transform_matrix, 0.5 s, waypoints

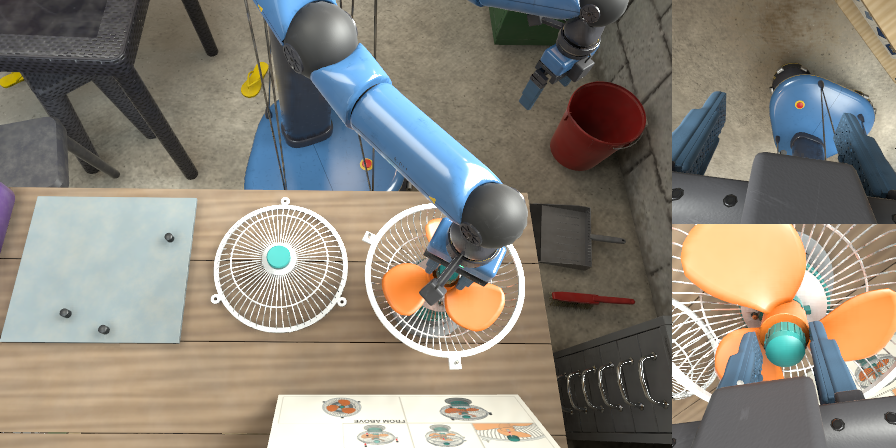R 680 -22 176, -1 0 -100, 77 64 -1, 42. L 388 360 102, 0 0 -100, 23 -97 0, 94. Base. Camera 826 -278 918, -35 15 -92, 36 93 2
right matrix: -0.638 0.770 -0.007 0.680 0.770 0.638 -0.003 -0.022 0.002 -0.007 -1.000 0.176; gripper: 0.042
left matrix: 0.972 0.235 0.000 0.388 0.235 -0.972 0.001 0.360 0.000 0.000 -1.000 0.102; gripper: 0.094
base: 0.000 0.000 0.000

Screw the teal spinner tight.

right matrix: -0.706 0.708 -0.004 0.680 0.708 0.706 0.004 -0.022 0.006 0.001 -1.000 0.176; gripper: 0.000
left matrix: 0.972 0.235 0.000 0.388 0.235 -0.972 0.000 0.360 0.001 0.000 -1.000 0.102
